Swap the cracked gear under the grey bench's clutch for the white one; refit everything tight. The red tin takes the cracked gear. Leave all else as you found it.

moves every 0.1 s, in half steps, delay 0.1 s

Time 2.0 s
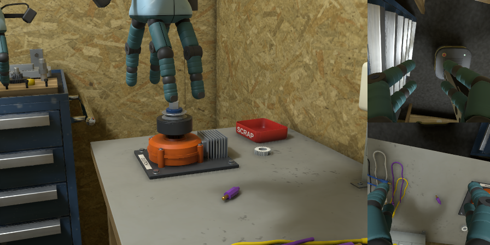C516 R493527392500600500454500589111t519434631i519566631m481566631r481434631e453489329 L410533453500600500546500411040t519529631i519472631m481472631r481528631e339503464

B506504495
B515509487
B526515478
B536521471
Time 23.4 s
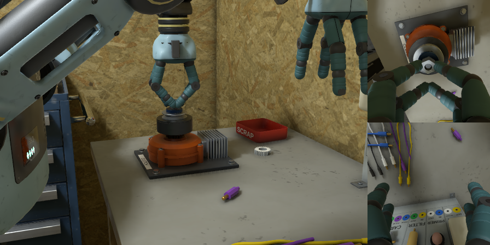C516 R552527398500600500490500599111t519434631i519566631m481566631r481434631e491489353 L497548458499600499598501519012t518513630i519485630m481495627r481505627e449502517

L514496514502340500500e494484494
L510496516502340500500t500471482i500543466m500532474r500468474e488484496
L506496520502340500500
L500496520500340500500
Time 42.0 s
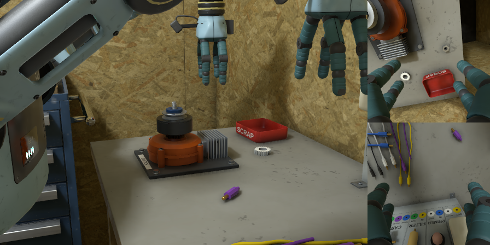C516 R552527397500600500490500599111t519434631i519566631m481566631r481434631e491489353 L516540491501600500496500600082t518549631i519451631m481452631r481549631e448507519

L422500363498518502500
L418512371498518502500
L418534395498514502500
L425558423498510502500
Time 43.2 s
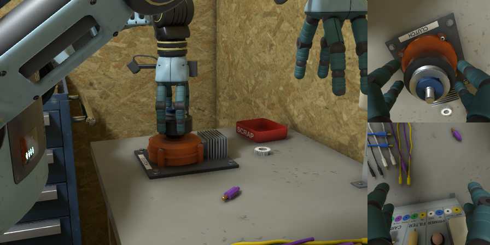C516 R552527397500600500490500599111t519434631i519566631m481566631r481434631e491489353 L496559462500600500510500600082t518549631i519451631m481452631r481549631e447509521

hold
L500498500t500493500i500507500m500506500r500494500
L500498500500498500500t500487500i500513500m500512500r500488500
Li500513500m500512500
L498498500500500500500t500494500r500492500
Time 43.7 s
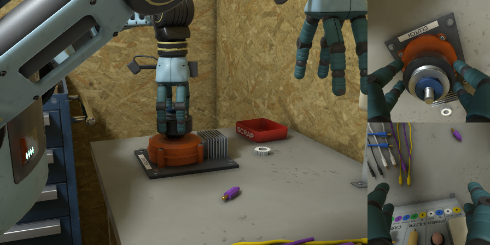C516 R552527397500600500490500599111t519434631i519566631m481566631r481434631e491489354 L496559462500600500509500600063t518539631i519460631m481460631r481540631e447510521

L498498498t500480497i500531494m500531494r500470494
Lt500464489i500553478m500553478r500447478
Lt500455481i500562463m500562463r500438463
Lt500459484i500558468m500558468r500442469
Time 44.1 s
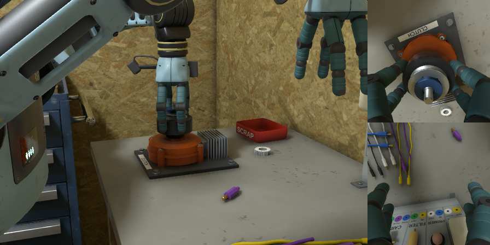C516 R552527397500600500490500599111t519434631i519566631m481566631r481434631e491489354 L496559463500600499510501600057t519536630i519463631m481463631r481537631e447510521

L498488498t499466489i500552476m500552476r500449477
L498476498t499472492i500544483m500544483r500457484
L498462498t499478496i500537489m500537489r500465490
L498450498t499481497i500533491m500533491r500469492
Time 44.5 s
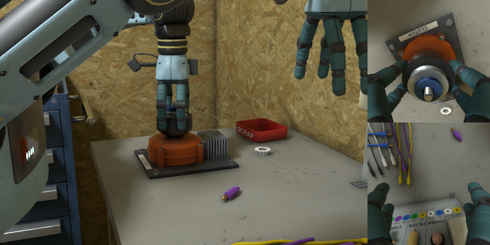C516 R552527397500600500490500599111t519434631i519566631m481566631r481434631e491489353 L496557463500600499510501600057t519536630i519463631m481462631r481537631e447510521

L498434498t499482497i500530492m500530492r500471493
L498424496t499483497i500529493m500529493r500472494
L498430496t499482497
L498446496t499481497i500531492m500531492r500470493
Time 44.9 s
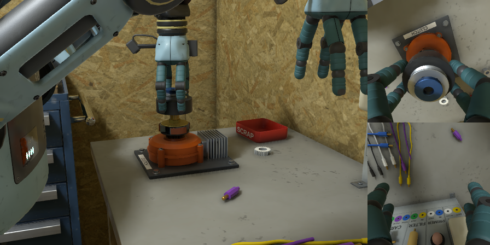C516 R552527397500600500490500599111t519434631i519566631m481566631r481434631e491489353 L496547463500600499510501600058t519537630i519462631m481462631r481537631e447507520

L498466498i500532492m500532492r500469493
Lt499480496m500533491r500468492
Li500533491
hold
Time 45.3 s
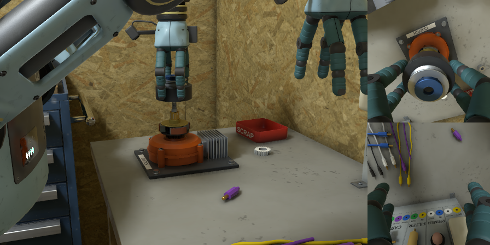C516 R552527398500600500490500599111t519434631i519566631m481566631r481434631e491489353 L496542463500600499510501600058t519537630i519463631m481462631r481537631e447505519

hold
L508494492
L520494484e520480484
L542490471
L559490459
L577496449
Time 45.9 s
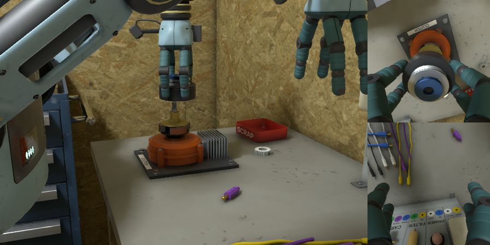C516 R552527398500600500490500599111t519434631i519566631m481566631r481434631e491489353 L499541461500600500510500600058t519537630i519463631m481462631r481537631e449502517

L587510443
L587536441
L583560445
L579580447
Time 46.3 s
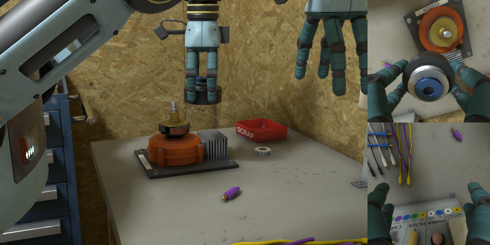C516 R552527397500600500490500599111t519434631i519566631m481566631r481434631e491489353 L512543453499600500510500600058t519537630i519463631m481462631r481537631e461498508

L577588449
L575592449
L575592451e567528439
L571588453
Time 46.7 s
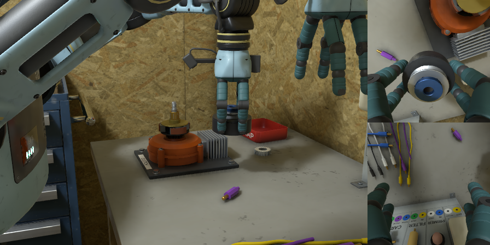C516 R552527397500600500490500599111t519434631i519566631m481566631r481434631e491489353 L525556444499600500510500600058t519537630i519463631m481462631r481537631e472501500

L563580457
L550564467i501532492m501532492r501469492
L534550476
L520536486
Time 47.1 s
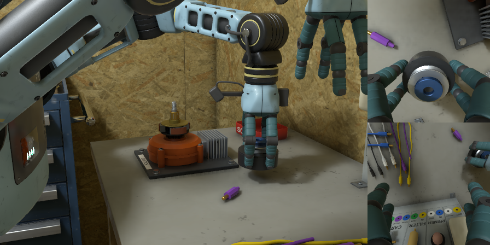C516 R552527397500600500490500599111t519434631i519566631m481566631r481434631e491489353 L536570437499600500510500600058t519537630i519463631m481462631r481537631e481506490

L508528492i501532491m501533491r501468492
L502518496
Li501532491m501533491r501468492
Li501532492m501533492r501468492
